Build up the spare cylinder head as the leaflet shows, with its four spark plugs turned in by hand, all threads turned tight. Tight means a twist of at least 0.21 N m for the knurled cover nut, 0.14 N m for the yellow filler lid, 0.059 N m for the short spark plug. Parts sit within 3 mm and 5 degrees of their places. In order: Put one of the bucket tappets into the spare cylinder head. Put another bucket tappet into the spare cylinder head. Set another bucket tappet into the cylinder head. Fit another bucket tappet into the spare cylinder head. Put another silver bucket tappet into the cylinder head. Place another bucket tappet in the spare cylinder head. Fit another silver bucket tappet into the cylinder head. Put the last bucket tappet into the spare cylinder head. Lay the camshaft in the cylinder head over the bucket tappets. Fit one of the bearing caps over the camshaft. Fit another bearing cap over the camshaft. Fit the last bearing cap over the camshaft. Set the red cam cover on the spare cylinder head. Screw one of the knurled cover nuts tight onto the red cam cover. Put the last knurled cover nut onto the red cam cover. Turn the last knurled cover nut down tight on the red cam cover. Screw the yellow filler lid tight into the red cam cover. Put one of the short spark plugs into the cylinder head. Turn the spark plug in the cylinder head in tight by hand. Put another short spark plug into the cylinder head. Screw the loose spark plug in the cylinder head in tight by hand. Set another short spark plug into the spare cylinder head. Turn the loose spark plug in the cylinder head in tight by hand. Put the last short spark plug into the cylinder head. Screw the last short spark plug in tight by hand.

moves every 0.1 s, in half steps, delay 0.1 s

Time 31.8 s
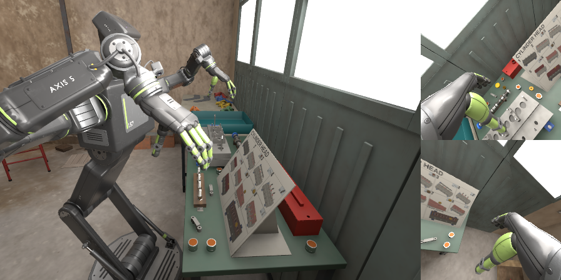C524 R485556354501600500597499477096t515488623i521606624m504606625r487607622l472604602e403542323 L511556513500600500403500523096t515512623i521394624m504394625r487393622l472396602e459543581

hold
hold
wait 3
R496496502
hold
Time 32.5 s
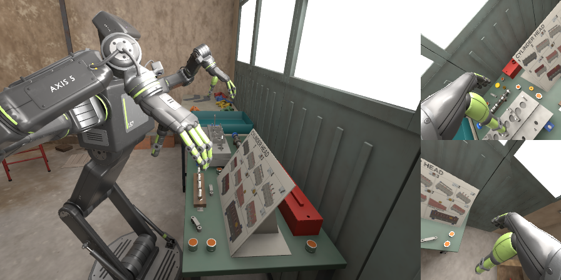C524 R485556354500600500597500477096t515488623i521606624m504606625r487607622l472604602e403542324 L511556513500600500403500523096t515512623i521394624m504394625r487393622l472396602e459543581

R496498502
hold
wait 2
Li499500500m500504500
Li498500500m500524497r500516501l500505502
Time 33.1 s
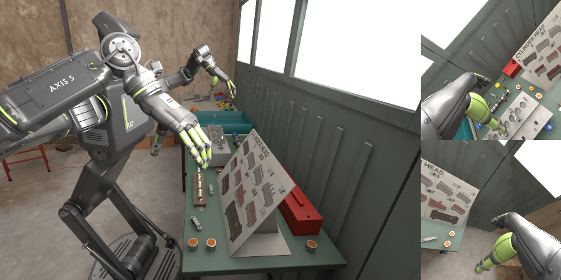C524 R484555354500600500597500477096t515488623i521606624m504606625r487607622l472604602e403542323 L511556513500600500403500523096t515512623i521394624m504394625r487393622l472396602e459543581

Li496500500m501551480r500543492l502529507
Li495500500m502556456r502563465l506558492
Lm502536456r503550448l507560464
Lm501514472r503524456l505535455
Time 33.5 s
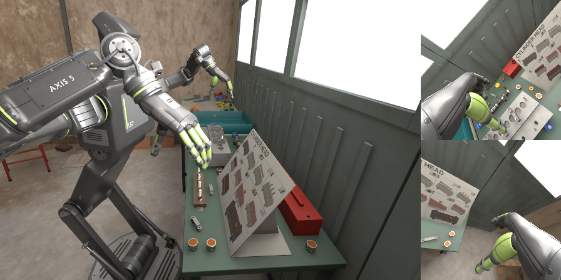C524 R484555354500600500597500477096t515488623i521606624m504606625r487607622l472604602e403542323 L511556513500600500403500523074t515512623i517395624m505451596r488449603l475440605e459543581

Lm501503491r501504478l501508466
Lm500501495l500499488
L500500502t500497501i500503501r500500496l501500494
L511514511502502500500t500488501i500512501
